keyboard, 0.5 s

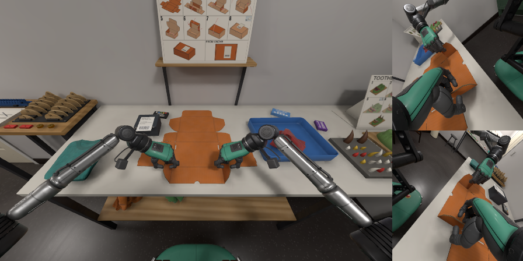R 126 488 289, -3 100 0, -100 -3 0, 13, tips 17 27 106, 18 66 108, 6 43 74, -10 40 66, -21 39 59. L -121 489 290, 3 100 0, -100 3 -1, 13, tips 17 -27 106, 18 -66 108, 6 -44 75, -10 -40 66, -21 -39 59. Base. Head 0 38. Camera 535, 0 69 73, 100 0 0

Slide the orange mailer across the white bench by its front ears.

R> f2 x9 thumb 0 5 0 index 1 -9 0 L> d1 f1 x9 thumb 0 -5 0 index 0 9 0
